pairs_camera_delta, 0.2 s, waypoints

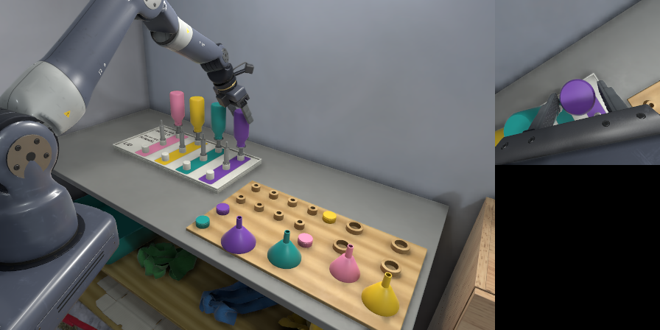R -18 -161 1122, 35 63 69, 63 39 -67, 68. Base. Camera 1326, 4 -88 -47

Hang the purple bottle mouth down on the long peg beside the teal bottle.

position x=-1 y=+0 z=+0 grip=-19
